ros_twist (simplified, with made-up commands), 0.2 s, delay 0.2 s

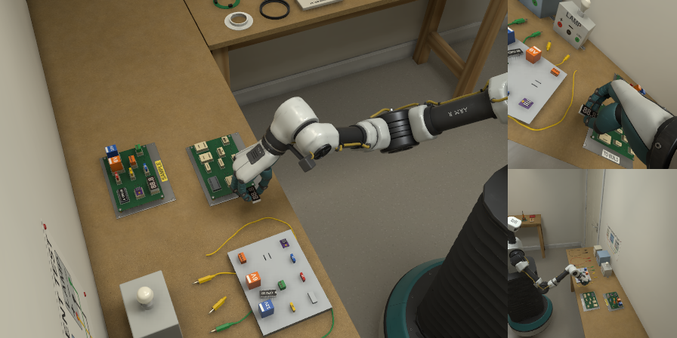R 559 -446 83, 0 0 -100, 98 -19 0, 15, tips 15 31 124, 24 61 125, 7 61 125, -10 42 56, -22 41 51. Base. Camera 953 172 1140, -33 -51 -80, -84 55 -1

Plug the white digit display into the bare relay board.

twist: {linear: {x: -0.059, y: -0.165, z: -0.055}, angular: {x: 0.00, y: 0.00, z: 0.00}}
gripper: {position: 0.000}
thumb: {thumb_x: 0.000, thumb_y: 0.000, thumb_z: 0.000}
index: {index_x: 0.000, index_y: 0.000, index_z: 0.000}
middle: {middle_x: 0.000, middle_y: 0.000, middle_z: 0.000}
ring: {ring_x: 0.000, ring_y: 0.000, ring_z: 0.000}
little: {little_x: 0.000, little_y: 0.000, little_z: 0.000}
cmd_vel: {linear: {x: 0.000, y: 0.000}, angular: {z: 0.00}}
